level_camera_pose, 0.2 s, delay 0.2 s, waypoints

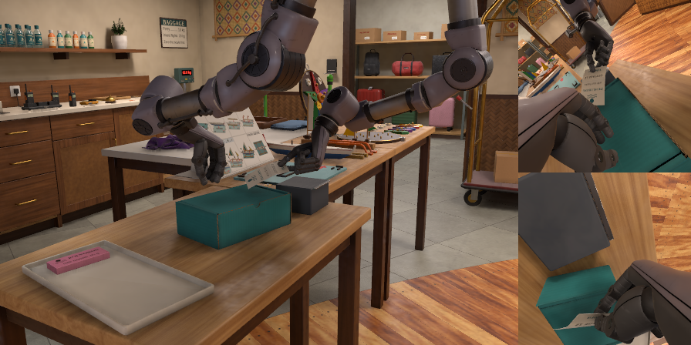R 58 262 1225, -95 29 -11, 31 88 -35, 0, tips 14 40 124, 21 49 125, 5 45 65, -12 42 58, -28 40 52. L -121 260 1101, 0 100 1, -71 1 -70, 16, tips 15 -31 124, 22 -62 125, 5 -62 125, -12 -63 122, -32 -64 109. Base. Camera 406, 0 22 98, 100 2 0
R515566556405529489531588465000t500500500i500500500m500500500r500500500l500500500 L470565525500600501429501430016t500500500i500500500m500500500r500500500l500500500 B500500500

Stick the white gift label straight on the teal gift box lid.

R493564547426543449556582489000t502511496i499489495r500501498l500501498 L470565525501600501429501430016i500500499m500500499r500499500
